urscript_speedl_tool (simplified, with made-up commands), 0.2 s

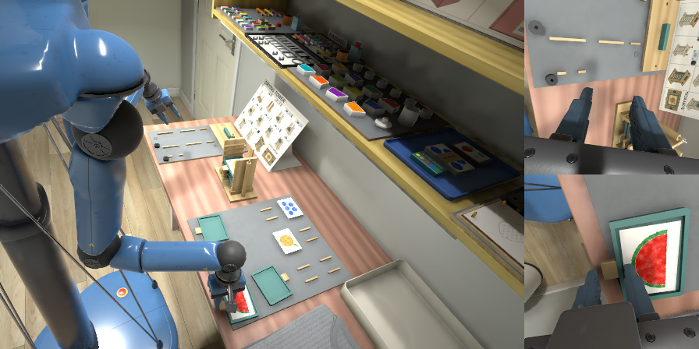R 39 910 490, 0 100 0, 93 -1 36, 32. L -250 744 1174, 45 85 29, 82 -52 25, 46. Base. Camera 954, 11 64 76, 99 -17 0

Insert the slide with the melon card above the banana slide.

right: speedl(in_tool([0.000, -0.004, 0.058, 0.04, 0.00, 0.00]), a=5)
right: rq_move(169)
left: speedl(in_tool([0.000, 0.000, 0.000, 0.00, 0.00, 0.00]), a=5)
left: rq_move(131)
set_base([0.000, 0.000, 0.00])
